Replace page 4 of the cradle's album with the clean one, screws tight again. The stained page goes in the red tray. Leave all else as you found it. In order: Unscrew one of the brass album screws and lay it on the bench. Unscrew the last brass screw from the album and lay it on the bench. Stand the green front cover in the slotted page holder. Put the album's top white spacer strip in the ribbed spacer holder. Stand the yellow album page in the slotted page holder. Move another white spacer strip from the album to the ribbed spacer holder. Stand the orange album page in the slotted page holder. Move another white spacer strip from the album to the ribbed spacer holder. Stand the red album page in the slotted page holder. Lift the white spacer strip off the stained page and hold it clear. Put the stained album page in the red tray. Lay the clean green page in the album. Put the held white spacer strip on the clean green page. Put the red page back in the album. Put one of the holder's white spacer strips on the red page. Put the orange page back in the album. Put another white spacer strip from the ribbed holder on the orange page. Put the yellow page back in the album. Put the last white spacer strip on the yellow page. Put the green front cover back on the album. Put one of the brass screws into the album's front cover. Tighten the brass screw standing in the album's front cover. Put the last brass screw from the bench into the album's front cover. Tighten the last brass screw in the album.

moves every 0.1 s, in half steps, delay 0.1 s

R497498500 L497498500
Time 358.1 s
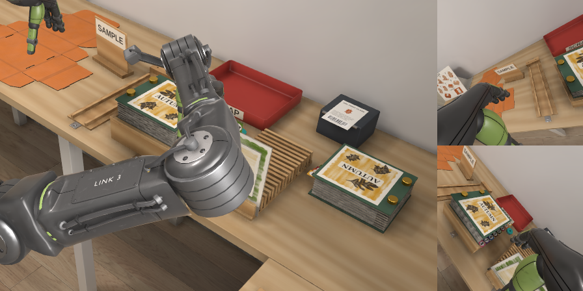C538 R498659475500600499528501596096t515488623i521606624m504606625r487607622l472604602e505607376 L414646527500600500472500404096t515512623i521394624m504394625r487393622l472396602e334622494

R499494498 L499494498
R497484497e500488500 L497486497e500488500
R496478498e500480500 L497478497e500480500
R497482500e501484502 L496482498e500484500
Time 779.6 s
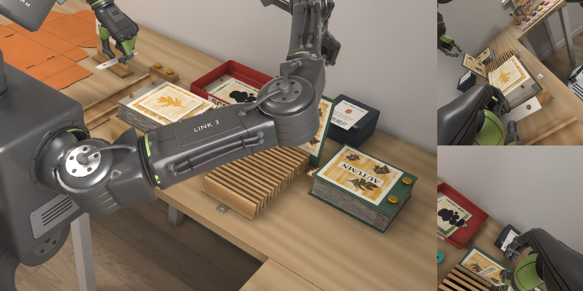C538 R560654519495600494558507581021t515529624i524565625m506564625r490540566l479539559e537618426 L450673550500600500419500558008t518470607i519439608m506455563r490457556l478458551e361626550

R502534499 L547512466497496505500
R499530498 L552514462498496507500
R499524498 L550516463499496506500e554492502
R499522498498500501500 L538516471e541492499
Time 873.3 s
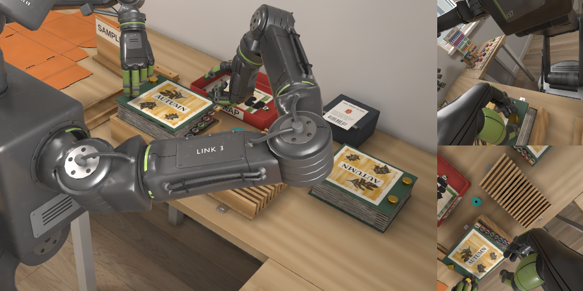C538 R507652498425547546540588475021t515529624i524564625m506565625r490540566l479539560e539620406 L460679530501600500475500597017t516470624i524438625m506438625r490457556l478458551e383637552

L497500500501446502500t500504500i500496500m500495500e450492503
L496500501500418500500
L496498501500402500500i500498500m500497500r500501502l500501501e419478497
L496496498499400498500i500498500r500504503l501503503
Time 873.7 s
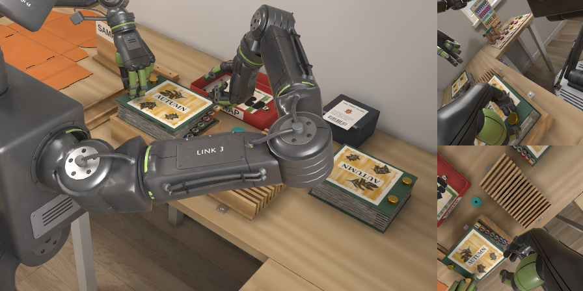C538 R507652498425547546540588475021t515529624i524564625m506565625r490540566l479539560e539620406 L460679531499600501428499569025t516474624i524435625m506434625r490457556l478458551e370634552

L497496497499406498500r500502506l501502505e447448487
L497498497499416498500l500500504
L497498497499420498500i500499500r500500503l500500503
L499498496499422498500r500500502
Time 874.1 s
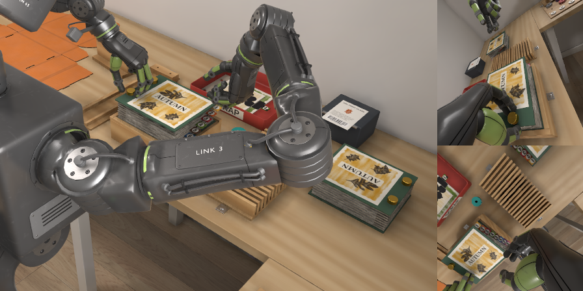C538 R507652498425547546540588475021t515529624i524564625m506565625r490540566l479539560e539620406 L459679530500600500400500505027t516474624i524433625m506433625r490459562l478460556e361624550

L499498498500422500500r500500502l500500502e515456490
L499498498498422501500r500500502l500500502
L500498497498414501500t499500500r500500502e549460493
L500498497500408500500r500500502l501500501
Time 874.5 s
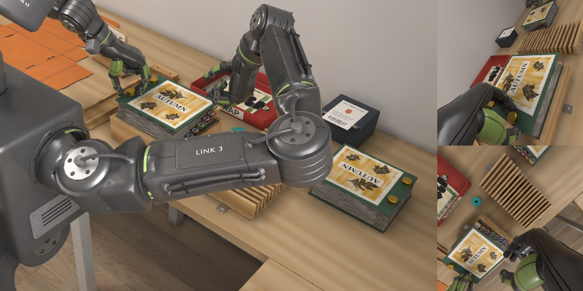C538 R507652498425547546540588475021t515529624i524564625m506565625r490540566l479539560e539620406 L459679530499600500411499455027t512475624i524433625m506433625r490460564l478460558e367616548

L500498497500402500500t503500500r500500502l501500501
L502498496500396500500t506500500e604464481
L503498495500394500500t508500500
L502498496500394500500e606476468
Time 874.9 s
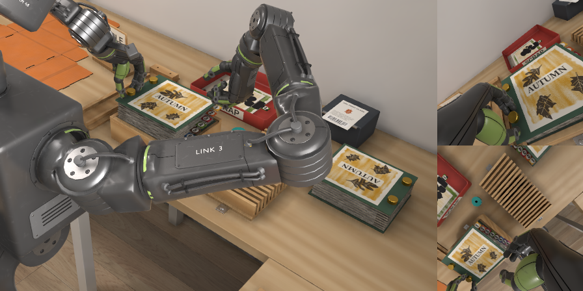C538 R507652498425547546540588475021t515529624i524564625m506565625r490540566l479539560e539620406 L460679530500600500464500407027t515474624i524432625m506433625r490460566l479460559e387609545

L500498497498394501500t501500500
L499498498500394503500t498500500e589488462
L497500497498396501500e578484459
L497498500500398500500e564492465
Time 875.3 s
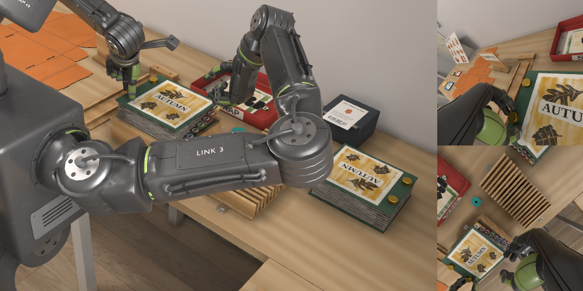C538 R507652498425547546540588475021t515529624i524564625m506565625r490540566l479539560e539620406 L460679530500600500540500408027t515474624i524432625m506433625r490460566l479460559e405605537

L497498500500396500500e554492465
L497500500498400501500e546486462
L499496498500436500500
L499498498500476500500e511494488
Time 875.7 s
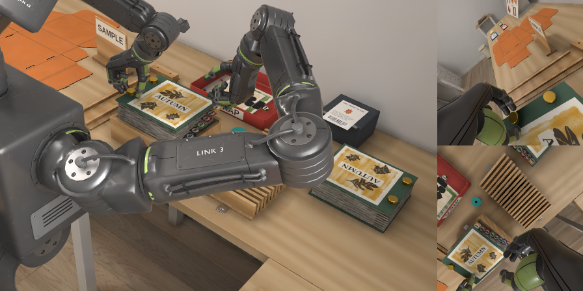C538 R507652498425547546540588475021t515529624i524564625m506565625r490540566l479539560e539620406 L460679530500600500588500452027t515474624i524432625m506433625r490460566l479460559e414603530

Ll500500501
L497498500
Lt500496500i500504500m500504500
hold
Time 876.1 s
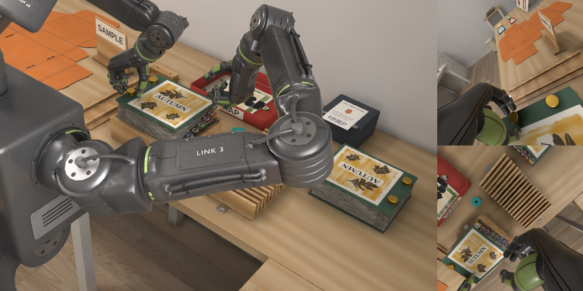C538 R507652498425547546540588475021t515529624i524564625m506565625r490540566l479539560e539620406 L460679530499600500588501453026t515474624i524433625m506433625r490460566l479461560e414603530

L498498501500502500500t500496500i500504500m501504500
L497498503499504498500t500496500i500504500m501504500
L497498500499504498500i500504500
L497498500500504500500t500499500i500501500m499500500
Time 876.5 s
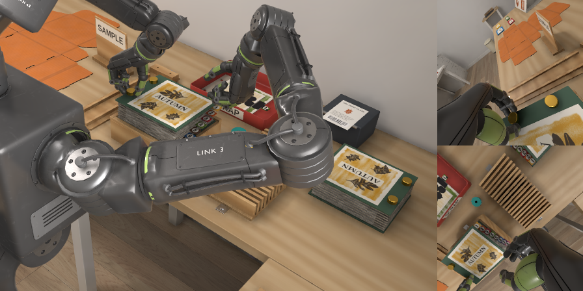C538 R507652498425547546540588475021t515529624i524564625m506565625r490540566l479539560e539620406 L460679530500600500587500451017t515469624i524437626m507438625r490460566l479461560e414603530

L497498500500506500500t501496499i499502499m499502499r500500499l500500499
L499498498502518499500t501490497i499505498m499505498r500500497l500500497
L497498500502534499500t501486495i499507497m500507497l501500497
L496498498500562500500t501487496r500500497
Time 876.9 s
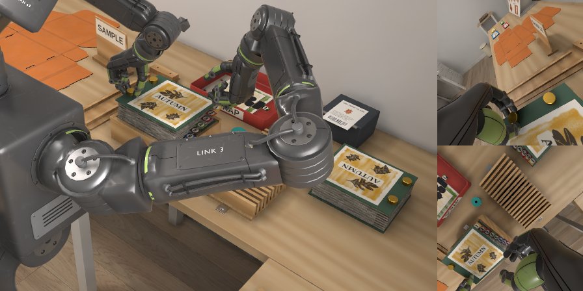C538 R507652498425547546540588475021t515529624i524564625m506565625r490540566l479539560e539620406 L460679530500600500576500435014t515467624i524438625m506440625r490460563l479460557e413602530

L496498498500588500500t501487496i499508498r500500497l501499498
L497498500500600500500m500506498l500500498e449478514
L497498500500602500500r500500497l500500498
L497498500502602499500r500500497l500500498
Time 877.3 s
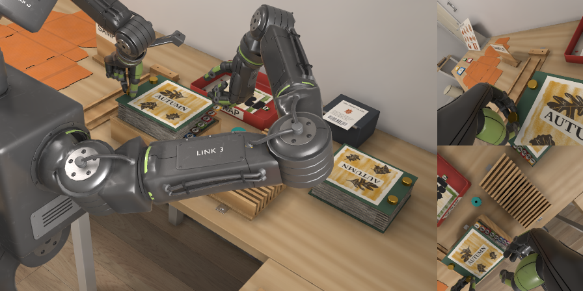C538 R507652498425547546540588475021t515529624i524564625m506565625r490540566l479539560e539620406 L460679530499600500523500403014t516467624i524438625m506440625r490460561l479460555e402598533

L497498500499604498500e415502532
L497498500500604500500t500487496r500499497l500499498
L497498500500604500500
L496498498500602500500e399532532
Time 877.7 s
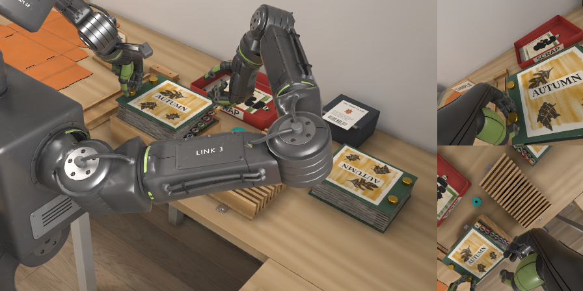C538 R507652498425547546540588475021t515529624i524564625m506565625r490540566l479539560e539620406 L460679530499600500449500414014t515467624i524438625m506440625r490459558l478459553e383601541

L497498497499602498500r499499499l500499498
L497498497500592497500e423530514
L499498498500580497500e446516504
L499498498500574500500t501488496m500507497r500499499
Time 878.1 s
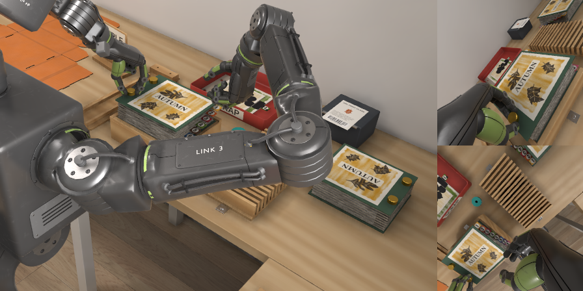C538 R507652498425547546540588475021t515529624i524564625m506565625r490540566l479539560e539620406 L459679530500600500404500472014t515467624i524438625m506439625r490458557l478458551e367606544

L499498498500570500500
L499498498500568500500e481560524
L499496498500568500500e490586532
L499496498500576500500e506600532
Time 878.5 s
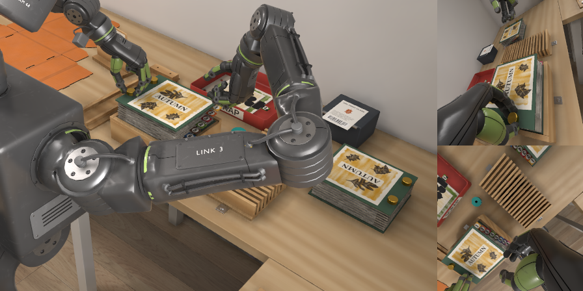C538 R507652498425547546540588475021t515529624i524564625m506565625r490540566l479539560e539620406 L460679531500600500401500516014t515467624i524439625m506439625r490458556l478458551e362618548

L499498498502584499500e525600526
L499498498502590499500
L499496498500598500500
L499496498500604500500
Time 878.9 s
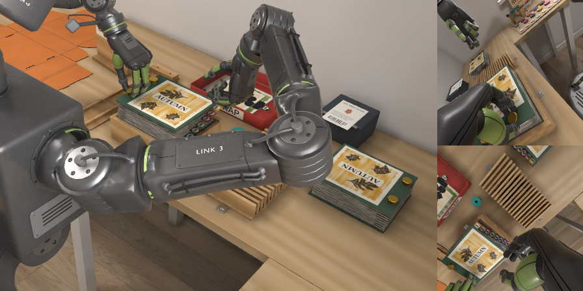C538 R507652498425547546540588475021t515529624i524564625m506565625r490540566l479539560e539620406 L460679531500600500439500579014t515467624i524439625m506440625r490458556l478458551e371634553

L500496497502604499500
L500496497502578499500e571504495
L499496498500536500500
hold
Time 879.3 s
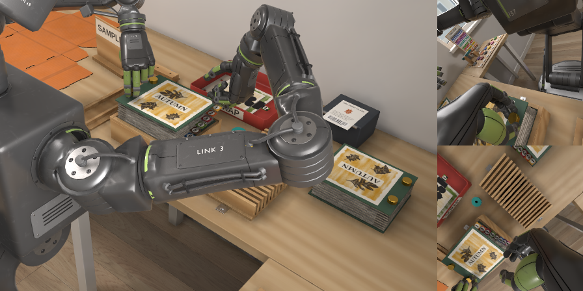C538 R507652498425547546540588475021t515529624i524564625m506565625r490540566l479539560e539620406 L460679531500600499479501598014t516468624i524439625m506440625r490458556l478458551e384637552

hold
Lm500505498r500499500
Lt500494498i499503499m500502499
L499496498502494499500t500501500i500499500m500499500r500501500
L497496500500480500500t500502500i500498500m500498500r500501500
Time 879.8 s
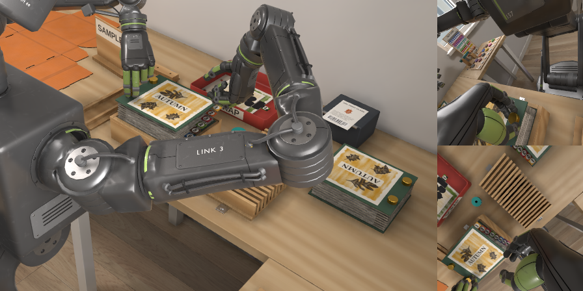C538 R507652498425547546540588475021t515529624i524564625m506565625r490540566l479539560e539620406 L460679530500600500478500598015t516468624i524439625m506440625r490457556l478458551e384636552

L497498500500462500500t500504500i500496500m500496500
L497500500500434500500t500504500i500496500m500496500
L494500499500410500500e422484500
L494498499500400500500i500498500m500496500r500501504l500501504
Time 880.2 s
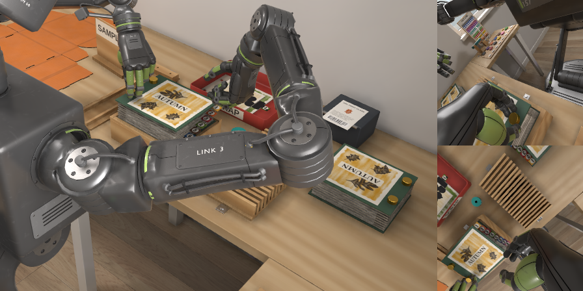C538 R507652498425547546540588475021t515529624i524564625m506565625r490540566l479539560e539620406 L460679531500600500444500583023t516473624i524434625m506436625r490458556l478458551e373635553

L496498498500400500500l500501503e434456490
L497498497499408498500i500499500r500501507l501502506
L497496497499418498500r500501505l500500503e470450486
L497498497499422498500r500501504l500500503
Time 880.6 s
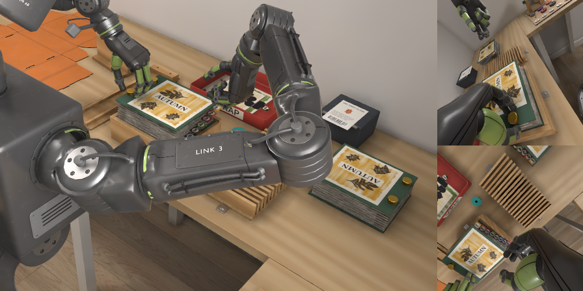C538 R507652498425547546540588475021t515529624i524564625m506565625r490540566l479539560e539620406 L459679531500600500404500528026t516474624i524433625m506433625r490459562l478460556e362625550

L499498498500424500500r500500502l500500502
L500498497500422500500r500500502e519456492
L500498497500418500500
L499498498500412500500l501500501
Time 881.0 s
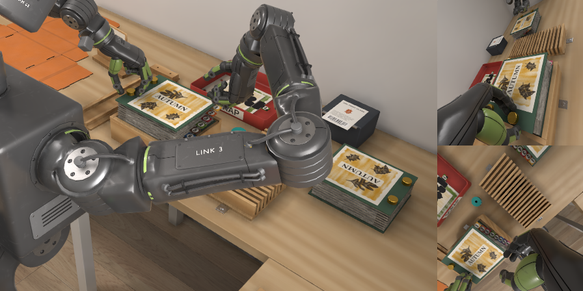C538 R507652498425547546540588475021t515529624i524564625m506565625r490540566l479539560e539620406 L459679530500600500407500464027t515474624i524433625m506433625r490460565l478460558e365617548

L499498498500406500500e576464491
L500498500500400500500
L502498499500396500500l500501501e604466478
L500500497500394500500
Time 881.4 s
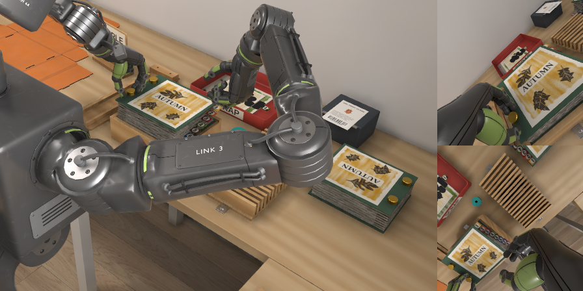C538 R507652498425547546540588475021t515529624i524564625m506565625r490540566l479539560e539620406 L460679530500600500453500412027t515474624i524433625m506432625r490460566l479460559e383610545

L499498498498394501500t500501500e601480468
L499498498498394501500
L499498498498394501500e583482459
L499500498498396501500
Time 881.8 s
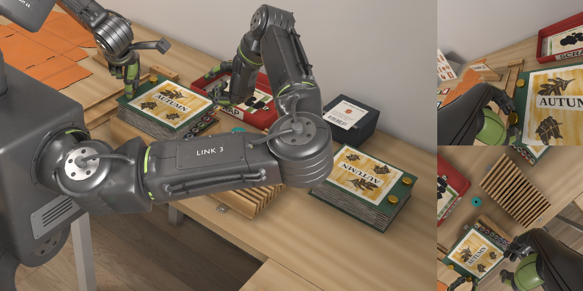C538 R507652498425547546540588475021t515529624i524564625m506565625r490540566l479539560e539620406 L460679530500600500520500402027t515474624i524433625m506432625r490460566l479461560e403606538

L497498500500396500500e559490464
L497500500500398500500e550488463
L499498498500414500500e540482464
L499498498500452500500
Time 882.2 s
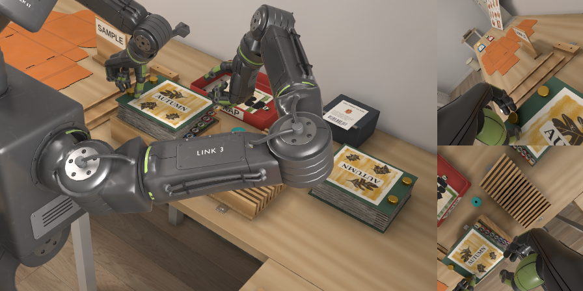C538 R507652498425547546540588475021t515529624i524564625m506565625r490540566l479539560e539620406 L460679530500600500585500447027t515475624i524433625m506432625r490460566l479461560e413603531

hold
hold
hold
Lt500496500i500505500m500504500
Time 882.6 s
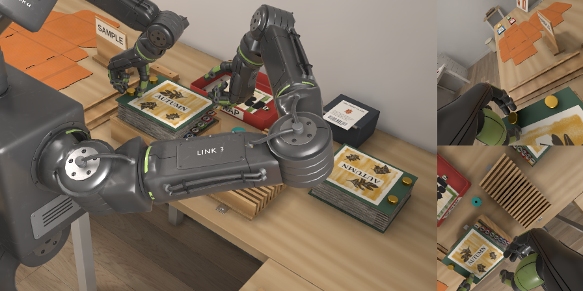C538 R507652498425547546540588475021t515529624i524564625m506565625r490540566l479539560e539620406 L460679530500600500588500453027t515475624i524433625m506432625r490460566l479461560e414603530

hold
L497498500500504500500i500505500m500504500
Lt500497500i500504500m500504500
L497498500499504498500t500497501i499500500
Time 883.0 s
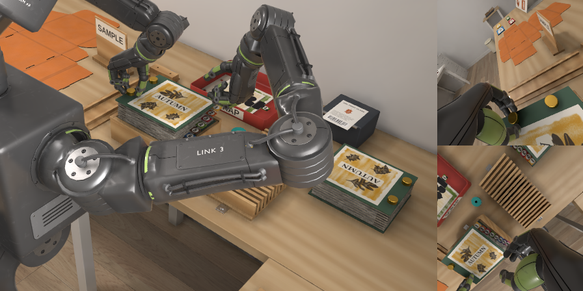C538 R507652498425547546540588475021t515529624i524564625m506565625r490540566l479539560e539620406 L460679530499600500587501452019t515471624i524437625m506437625r490460566l479461560e414603530

L497498500499506498500
L497498500500518500500t500501500i500502499m500499500
L496498498500536500500t500495498i500506499m500502499r500500499l500500499
L496498498502566499500t500490496i499508498m500505498r500500497l501500497e477480501
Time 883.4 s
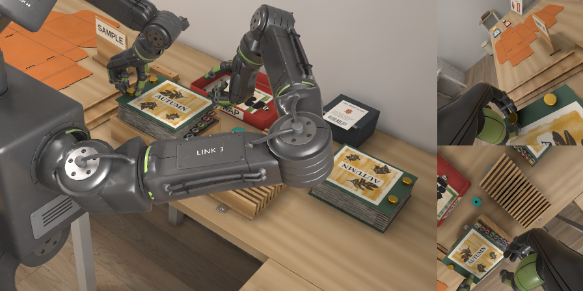C538 R507652498425547546540588475021t515529624i524564625m506565625r490540566l479539560e539620406 L460679530500600500582500443018t516470625i524437625m506438625r490460566l479461560e412602531

L497498500502590499500t500488496i499508498m500506498
L496498498500600500500t500488496r500500497l501499497
L497498500500604500500t500487496i498509497m500505498r500500497l501500497e437486521
L497498500500604500500i498509497l500500498
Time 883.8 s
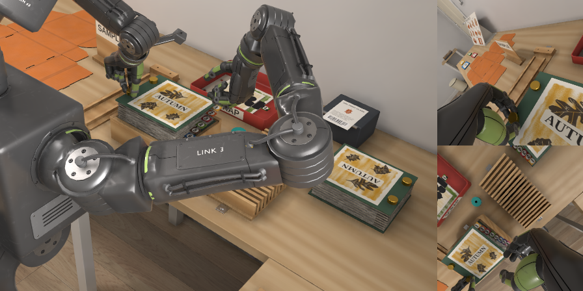C538 R507652498425547546540588475021t515529624i524564625m506565625r490540566l479539560e539620406 L460679530500600500521500402014t516468624i524439625m506440624r490460562l479460556e402598534

L496498498500602500500r500500497l500500498
L497498500500602500500r500500497l500500498e407514536
L497498500499602498500
L496498498499602498500r500499498l500499498e398532531
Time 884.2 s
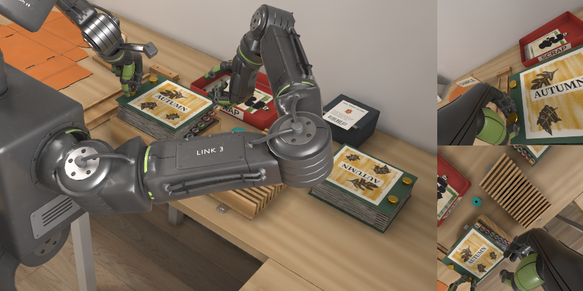C538 R507652498425547546540588475021t515529624i524564625m506565625r490540566l479539560e539620406 L460679530499600500455500410014t516468624i524439625m506440624r491460559l479461553e382601541

L496498498502600499500
L497498497502592499500e425528513
L499498498499580498500t501488496r499499499l500499499e444516505
L499498498497572500500
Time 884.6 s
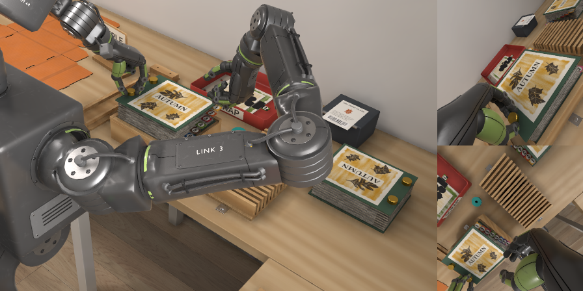C538 R507652498425547546540588475021t515529624i524564625m506565625r490540566l479539560e539620406 L460679530500600501406500467014t515467623i524439625m506439625r490459557l479459552e366606544

L499496498500570500500
L499496498500568500500m500506497r500499499l500499499e481562524
L500496500500568500500e490590532
L500496500500574500500t502490497i499507498m500505498r500498499e506604532
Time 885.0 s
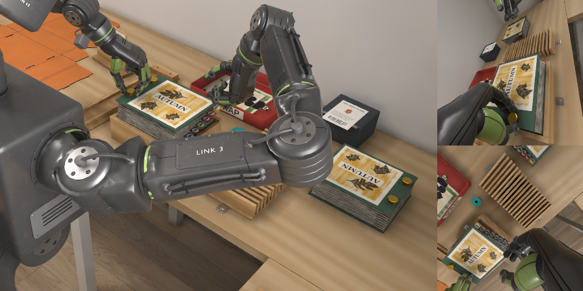C538 R507652498425547546540588475021t515529624i524564625m506565625r490540566l479539560e539620406 L460679530500600500401500511014t515468624i524439625m506440624r490458556l478458551e362619548

L498496501500584500500e525600526
L498498501500592500500
L499498498502598499500t501489497i498508497
L500496497502602499500t501488497i498509497m499506498
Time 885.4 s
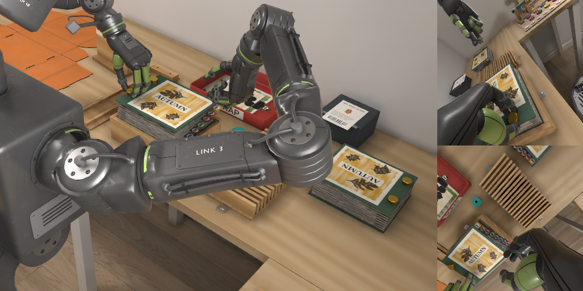C538 R507652498425547546540588475021t515529624i524564625m506565625r490540566l479539560e539620406 L460679531499600500426500567014t516468624i524439625m506440624r490457556l478458550e371635553

L500496497500602500500e590512498
L500496497500576500500
L499496498502534499500t501487496m500504498
hold
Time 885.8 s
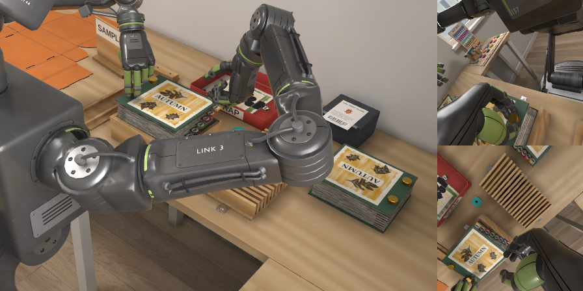C538 R507652498425547546540588475021t515529624i524564625m506565625r490540566l479539560e539620406 L460679530500600499479501598013t517468624i524440625m505441624r490457556l478458550e384637552

hold
L498498501500498500500t500488496i499507497
L498498501500494500500t500495498i499503499m500502499
L497498500500480500500t500501500i500499500m500499500
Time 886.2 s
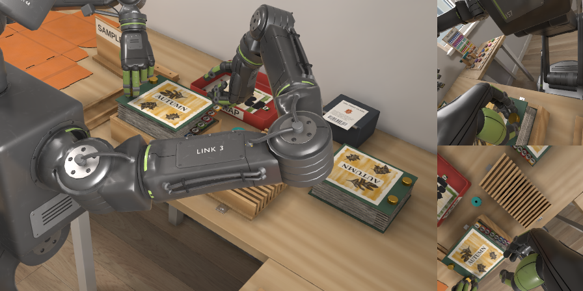C538 R507652498425547546540588475021t515529624i524564625m506565625r490540566l479539560e539620406 L460679531500600499478501598013t517468624i524439625m506441624r490457556l478458550e384637552

L497498500500462500500t500503500i500498500m500498500
L497498500501434502500t500505500i500496500m500496500e442486502
L497498500501410502500t500505500i500494500m500493500r500501502l500501501
L494498499500400500500t499503500r500502506l501502505
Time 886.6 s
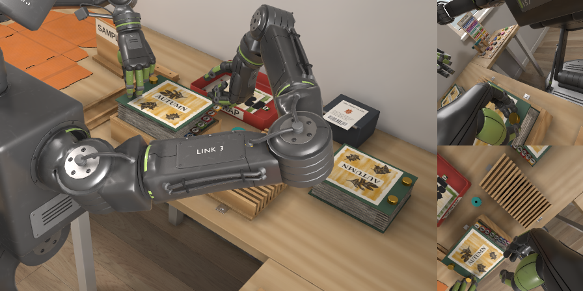C538 R507653498425547546540588475021t515529624i524564625m506565625r490540566l479539560e539620406 L460679531499600500444499583021t516472624i524436625m506437624r490457556l478458550e373634553

L496498498499400498500r500501504l500502504e430462491
L497498497499408498500m501499501r500503504l501502506
L497498497499418498500i499500500r500502504e470448486
L497498497499422498500l501500504
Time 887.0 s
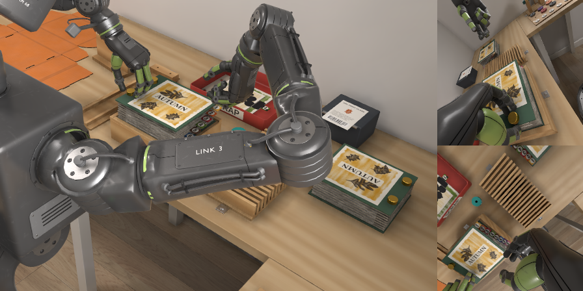C538 R507652498425547546540588475021t515529624i524564625m506565625r490540566l479539560e539620406 L459679531500600500402500521027t515474624i524432625m506432625r490460562l479461557e362625550

L497498497500422500500l500500502
L499498496500422500500r500500502e524460491
L500498497500418500500l500500501
L500498500500412500500r500499501
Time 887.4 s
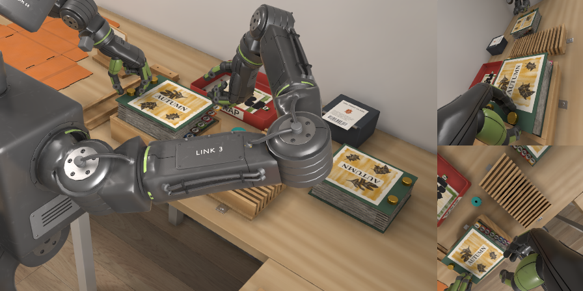C538 R507652498425547546540588475021t515529624i524564625m506565625r490540566l479539560e539620406 L459679530500600500407500464027t515474624i523432625m507432625r490461565l478461559e365617548

L500498500500406500500r500499501e578464490
L499498498500400500500
L499498498500396500500e604466478
L500498497500396500500
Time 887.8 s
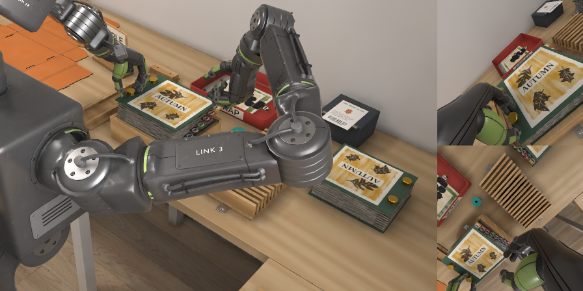C538 R507652498425547546540588475021t515529624i524564625m506565625r490540566l479539560e539620406 L459679530500600500445500416027t515474624i523432625m507432625r490460566l478461560e383610545

L500498497498394501500e602482469
L499500498498394501500
L497500500498394501500e582482460
L499500498500396500500e570484459
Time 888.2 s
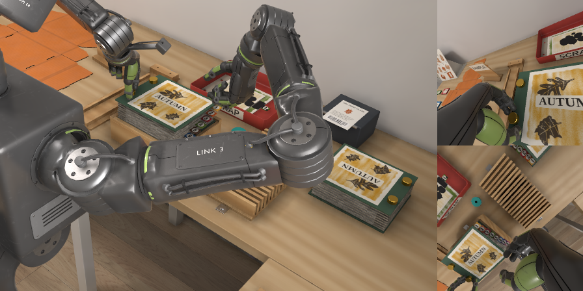C538 R507652498425547546540588475021t515529624i524564625m506565625r490540566l479539560e539620406 L460679530500600500529500404027t515474624i523433625m507432625r490460566l478461560e403606539

L499498498500396500500e560488463
L497498500498398501500e550492466
L497498500500412500500e539484465
L499498498500452500500
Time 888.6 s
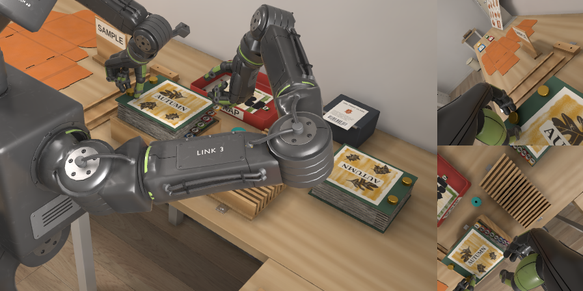C538 R507652498425547546540588475021t515529624i524564625m506565625r490540566l479539560e539620406 L460679530499600500585501448027t515474624i523433625m507432625r490460566l478461560e413604531

hold
hold
hold
Lt500496500i500504500m500505500
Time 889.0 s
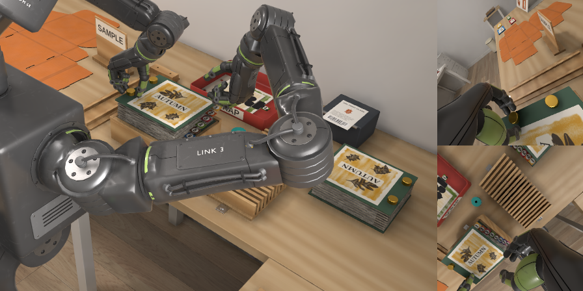C538 R507652498425547546540588475021t515529624i524564625m506565625r490540566l479539560e539620406 L460679530499600500588501453027t515474624i523433625m507432625r490460566l478461560e414603530

L496500501
L496498501500504500500i500505500m500506500
Lt500497501i500505500m500504500
L497498500500504497500t500497500
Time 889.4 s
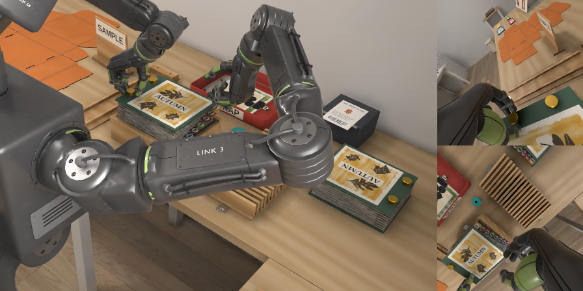C538 R507652498425547546540588475021t515529624i524564625m506565625r490540566l479539560e539620406 L460679530499600500587501451018t515470624i523437625m507438626r490460566l478461560e414603530

L497498500500506497500t500496500i501500500
L499498498500518500500t500496499i500503499m499503499
L499500498500536500500t501490497i499506498m499506497r500500497l501500497
L497500500500566500500t501486495i498509497m499508496e477482501
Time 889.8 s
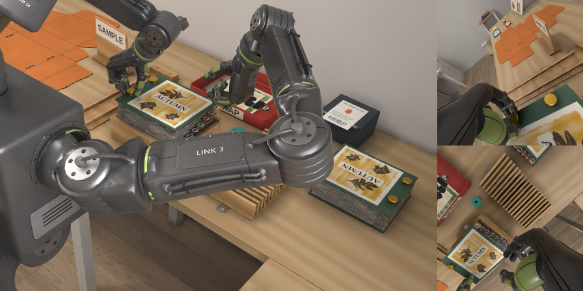C538 R507652498425547546540588475021t515529624i524564625m506565625r490540566l479539560e539620406 L460679530500600500582500443016t516469624i524438626m506439626r490460566l478461560e412602531

L496498498500590500500r500500497
L496498498502600499500t500486495i499510497m500507497r500500497l501500497
L497498500500602500500r500500497e437486524
L497498500500604500500
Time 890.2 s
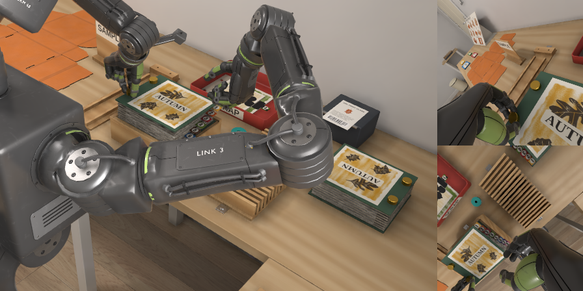C538 R507652498425547546540588475021t515529624i524564625m506565625r490540566l479539560e539620406 L460679530500600500521500402013t516468624i524439625m506441625r490460561l479461555e402598534

L497498500500604500500t499486496r500500497l500500498e415502532
L496498498499604498500
L496498498499602498500e399524535
L496498498500602500500r500499498l500499498
